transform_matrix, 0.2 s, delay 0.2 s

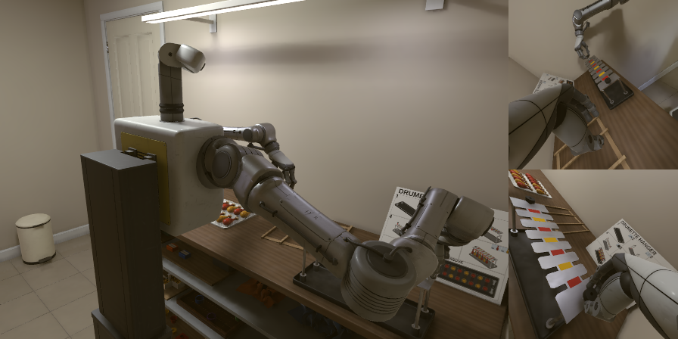R 446 -611 191, 0 2 -100, 87 50 1, 20, tips 15 31 134, 26 68 135, 6 67 135, -11 47 60. L 530 -33 270, -1 0 -100, -1 100 0, 35, tips 14 -25 134, 26 -76 136, 6 -77 135, -11 -44 71. Base. Camera -482 -765 691, 73 63 -27, 66 -75 2
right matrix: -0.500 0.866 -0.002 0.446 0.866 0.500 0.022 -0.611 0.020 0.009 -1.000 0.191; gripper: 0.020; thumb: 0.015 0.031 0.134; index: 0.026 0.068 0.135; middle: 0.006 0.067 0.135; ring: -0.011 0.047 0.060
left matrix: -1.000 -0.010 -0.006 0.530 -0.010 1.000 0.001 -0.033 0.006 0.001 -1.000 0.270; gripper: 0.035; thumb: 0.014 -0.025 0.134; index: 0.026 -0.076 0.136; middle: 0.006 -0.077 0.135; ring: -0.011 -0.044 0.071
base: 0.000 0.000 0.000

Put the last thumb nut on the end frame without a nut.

right matrix: -0.499 0.867 -0.002 0.445 0.867 0.499 0.015 -0.611 0.014 0.006 -1.000 0.183; gripper: 0.005; thumb: 0.014 0.042 0.131; index: 0.024 0.063 0.133; middle: 0.007 0.062 0.133
left matrix: -1.000 -0.010 -0.006 0.530 -0.010 1.000 0.000 -0.033 0.006 0.000 -1.000 0.269; ring: -0.011 -0.043 0.070
